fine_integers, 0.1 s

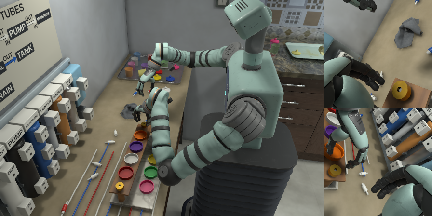R 439 -124 1065, 0 0 -100, 69 72 0, 40, tips 13 13 104, 20 65 106, 5 66 105. L 430 4 989, 2 -1 -100, -89 45 -2, 40, tips 12 -13 105, 20 -66 106, 6 -66 106. Base. Camera 174 883 1727, 15 -79 -59, -98 -19 0
43913,-12437,106531,-11663,-29148,8,3966,1289,1304,10441,1990,6505,10552,537,6557,10537,43008,380,98851,-16418,26580,-262,4003,1239,-1306,10473,1980,-6557,10587,561,-6580,10581,0,0,0

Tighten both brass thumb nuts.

43804,-11042,105764,-7667,-30456,-48,4014,1291,1229,10445,1992,6537,10550,538,6527,10501,43050,4960,99521,-18079,25465,-202,4035,1222,-1319,10473,2025,-6546,10584,557,-6554,10576,2,6,1
